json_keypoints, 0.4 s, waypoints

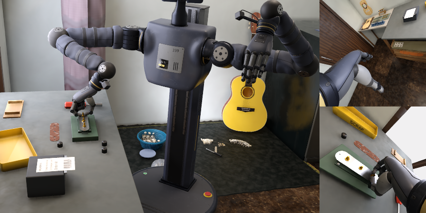R 432 -240 36, 0 1 -100, 68 -73 -1, 2, tips 17 34 106, 18 57 109, 6 45 63, -10 43 56, -22 42 51. L 374 410 346, 0 0 -100, -100 0 0, 96, tips 15 12 123, 21 -106 124, 4 -106 125, -13 -107 122, -28 -104 102. Camera 1607 669 740, -83 -39 -40, -45 89 6
{"right": {"points": [432.0, -240.9, 155.9, 424.4, -232.2, 36.0, 439.2, -248.0, 35.9], "thumb": [17.1, 34.3, 106.2], "index": [18.3, 57.1, 108.6], "middle": [6.5, 44.7, 62.6], "ring": [-10.1, 43.3, 55.6], "little": [-22.0, 41.9, 50.6]}, "left": {"points": [374.5, 410.4, 465.6, 316.3, 410.3, 345.7, 432.3, 410.3, 345.6], "thumb": [15.0, 12.0, 123.1], "index": [21.1, -105.7, 124.2], "middle": [4.0, -106.2, 125.3], "ring": [-12.6, -106.9, 121.5], "little": [-28.2, -104.4, 102.2]}}

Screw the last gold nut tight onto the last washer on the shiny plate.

{"right": {"points": [434.3, -238.7, 155.0, 419.7, -237.5, 35.1, 447.3, -240.0, 35.0], "thumb": [17.1, 30.6, 106.7], "index": [17.3, 61.6, 108.3], "ring": [-10.2, 43.5, 55.5], "little": [-21.3, 41.1, 51.3]}, "left": {"points": [374.2, 410.6, 465.6, 316.1, 410.3, 345.7, 432.1, 410.8, 345.6]}}
